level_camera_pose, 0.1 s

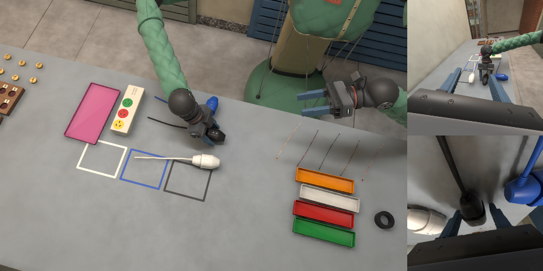R 70 1089 494, 54 83 -16, 28 0 96, 62. L 312 810 467, -97 24 -5, 5 38 92, 62. Camera 1112, 3 91 41, 100 -3 0
R517772373554583484528500596062 L578703367403524495505538592062

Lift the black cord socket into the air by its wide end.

R517772373554583484528500596022
